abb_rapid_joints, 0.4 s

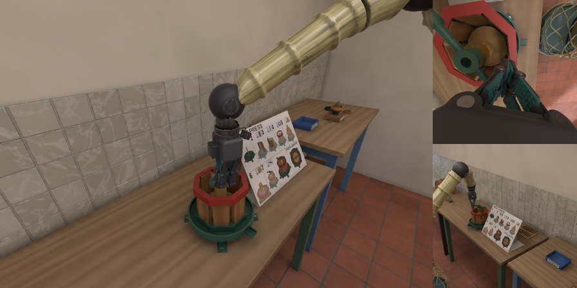R joints 139 6 48 103 140 58 168, 647 107 221, 0 0 -100, -96 28 0, 0. Torso joints 564. Base. Camera 301 409 575, 71 -54 -45, -62 -79 -2
MoveAbsJ [138.9,6.3,48.0,103.2,139.7,57.6,168.3], vmax, fine, tool0;
g_MoveTo 0.0;
Set_torso [563.6];
Set_base [0.0,0.0,0.0];

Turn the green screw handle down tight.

MoveAbsJ [132.1,1.1,48.7,87.6,140.7,63.1,163.1], vmax, fine, tool0;
g_MoveTo 0.3;
Set_base [-0.1,0.0,0.0];
